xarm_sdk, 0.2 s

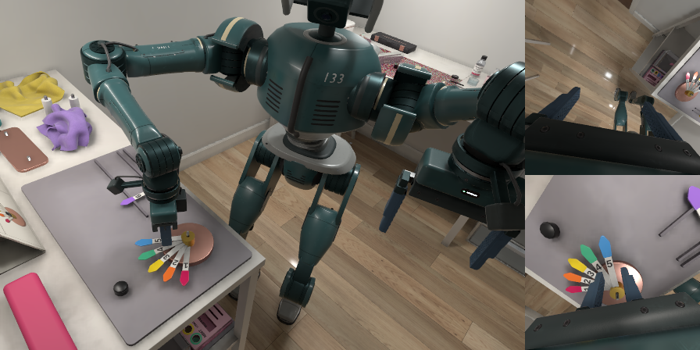R 458 -143 59, 0 0 -100, -76 -65 0, 30. L 454 305 322, 0 0 -100, 0 -100 0, 110. Base. Camera 840 193 664, -72 -26 -65, -43 90 12
right.set_servo_cartesian([458.2, -143.4, 59.2, -179.9, 0.0, -49.6])
right.set_gripper_position(234)
left.set_servo_cartesian([454.0, 305.4, 321.9, 180.0, 0.1, 0.1])
left.set_gripper_position(850)
base.move(0.0, 0.0, 0.0)

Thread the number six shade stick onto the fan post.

right.set_servo_cartesian([444.9, -161.5, 76.0, -180.0, 0.1, -45.6])
left.set_servo_cartesian([453.8, 305.4, 322.0, 180.0, 0.1, 0.1])
